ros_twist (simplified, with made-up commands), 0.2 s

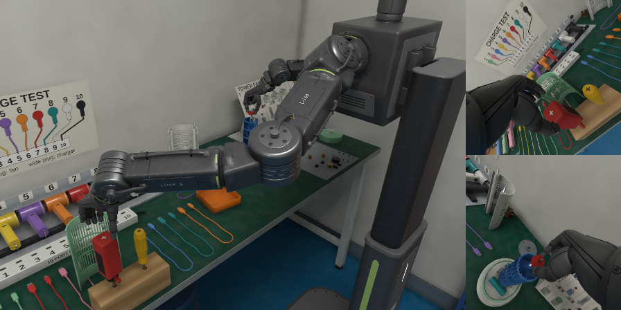R 548 -53 1048, 1 1 -100, 98 22 1, 11, tips 13 23 104, 13 55 106, 5 38 52, -9 36 47, -18 35 43. L 281 707 1053, -1 9 -100, -100 4 1, 61, tips 13 -3 104, 18 -76 105, 4 -76 106, -10 -76 102, -23 -75 92. Base. Camera -360 953 1582, 62 -62 -48, -70 -72 2

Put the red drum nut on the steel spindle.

right_twist: {linear: {x: 0.003, y: 0.000, z: -0.022}, angular: {x: 0.00, y: 0.00, z: 0.00}}
right_gripper: {position: 0.000}
right_thumb: {thumb_x: 0.000, thumb_y: 0.000, thumb_z: 0.000}
right_index: {index_x: 0.000, index_y: 0.000, index_z: 0.000}
right_middle: {middle_x: 0.000, middle_y: 0.000, middle_z: 0.000}
right_ring: {ring_x: 0.000, ring_y: 0.000, ring_z: 0.000}
right_little: {little_x: 0.000, little_y: 0.000, little_z: 0.000}
left_twist: {linear: {x: 0.000, y: 0.000, z: 0.000}, angular: {x: 0.00, y: 0.00, z: 0.00}}
left_gripper: {position: 0.061}
left_thumb: {thumb_x: 0.000, thumb_y: 0.000, thumb_z: 0.000}
left_index: {index_x: 0.000, index_y: 0.000, index_z: 0.000}
left_middle: {middle_x: 0.000, middle_y: 0.000, middle_z: 0.000}
left_ring: {ring_x: 0.000, ring_y: 0.000, ring_z: 0.000}
left_little: {little_x: 0.000, little_y: 0.000, little_z: 0.000}
cmd_vel: {linear: {x: 0.000, y: 0.000}, angular: {z: 0.00}}
